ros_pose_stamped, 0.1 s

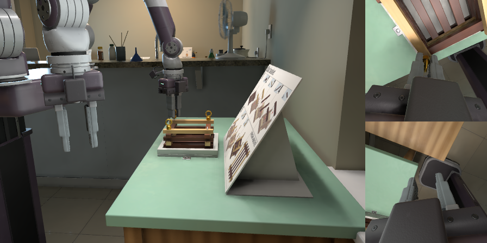R 307 -327 173, 1 -1 -100, -84 -54 -1, 36. L 387 206 104, -1 0 -100, -64 -77 0, 14. Base. Camera 565 -816 338, -14 96 -25, 99 14 -2
right_pose: {position: {x: 0.3071, y: -0.3274, z: 0.1728}, orientation: {x: 0.877, y: -0.480, z: 0.007, w: 0.000}}
right_gripper: {position: 0.0357}
left_pose: {position: {x: 0.3871, y: 0.2060, z: 0.1038}, orientation: {x: 0.941, y: -0.337, z: -0.004, w: 0.001}}
left_gripper: {position: 0.0139}
base: {forward: 0.0000, left: 0.0000, turn_left: 0.000}

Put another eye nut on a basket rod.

left_pose: {position: {x: 0.3870, y: 0.2059, z: 0.1001}, orientation: {x: 0.941, y: -0.337, z: -0.004, w: 0.001}}
left_gripper: {position: 0.0000}
